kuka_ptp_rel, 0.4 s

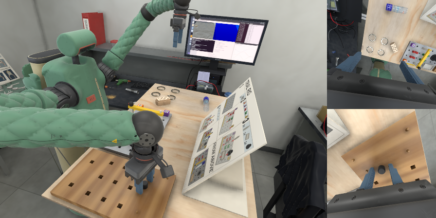R joints -26 118 31 101 115 -87 42, 700 -544 1110, 0 0 -100, -31 -95 0, 40. L joints 151 32 -116 94 -40 98 -126, 632 111 1401, 0 0 -100, 0 -100 0, 110. Torso joints 554. Base. Camera 817 -861 1581, -20 83 -52, 96 27 6

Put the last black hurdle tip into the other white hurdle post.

R: PTP_REL {A1 0.01, A2 -0.11, A3 0.03, A4 -0.05, A5 0.07, A6 0.09, A7 -0.08}
R: GRIP(8.8)
